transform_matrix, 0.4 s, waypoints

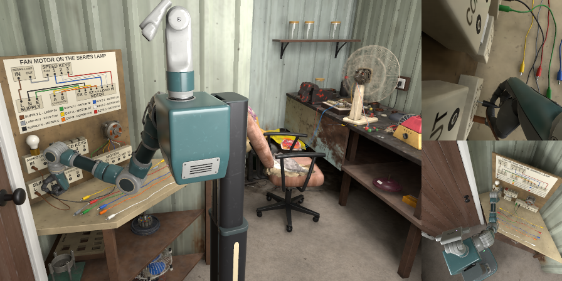R 527 -496 857, 72 -5 -70, -68 -30 -67, 1, tips 17 34 107, 19 55 108, 7 45 62, -10 43 56, -22 42 51. Base. Camera 248 788 1520, -31 -88 -35, -94 34 0
matrix: 0.174 -0.677 0.715 0.527 -0.954 -0.296 -0.048 -0.496 0.244 -0.674 -0.697 0.857; gripper: 0.001; thumb: 0.017 0.034 0.107; index: 0.019 0.055 0.108; middle: 0.007 0.045 0.062; ring: -0.010 0.043 0.056; little: -0.022 0.042 0.051
base: 0.000 0.000 0.000

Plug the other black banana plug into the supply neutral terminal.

matrix: 0.174 -0.678 0.714 0.526 -0.954 -0.295 -0.047 -0.495 0.243 -0.673 -0.698 0.857; gripper: 0.000; thumb: 0.018 0.039 0.105; index: 0.020 0.049 0.106; middle: 0.007 0.045 0.063; ring: -0.010 0.043 0.055; little: -0.021 0.042 0.051
